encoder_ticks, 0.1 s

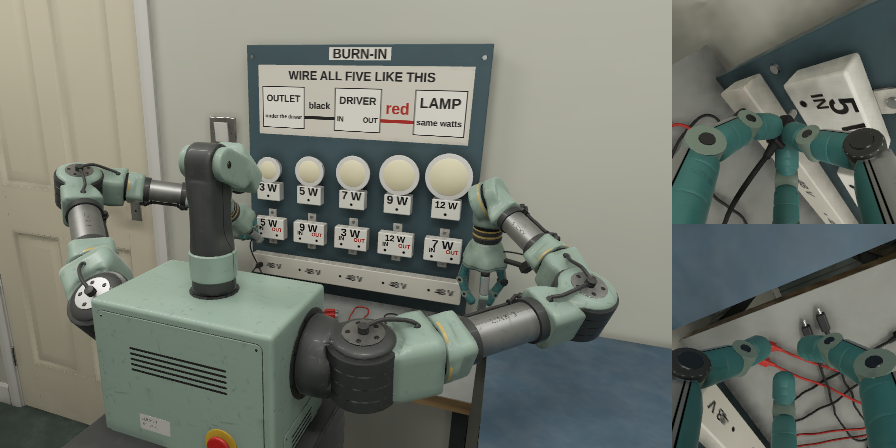R joints 97 55 -73 96 -141 138 42, 509 -350 133, 12 -1 -99, -60 80 -8, 24, tips 0 -20 147, 17 10 147, -17 10 147. L joints 127 51 -121 115 -139 66 57, 618 270 175, 79 -1 -62, 62 0 79, 5, tips 0 7 143, 12 -3 145, -11 -4 145. Torso joints 196. Base. Camera -505 -367 583, 91 32 -28, 34 -94 2
3156,2674,1220,3141,445,3619,2522,24,0,-20,147,17,10,147,-17,10,147,3492,2628,670,3352,470,2804,2699,5,0,7,143,12,-3,145,-11,-4,145,196,0,0,2048

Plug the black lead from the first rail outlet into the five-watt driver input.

3156,2674,1220,3141,445,3619,2522,24,0,-20,147,17,10,147,-17,10,147,3461,2652,680,3369,380,2767,2739,6,0,-5,136,-13,7,128,11,6,130,196,0,0,2048
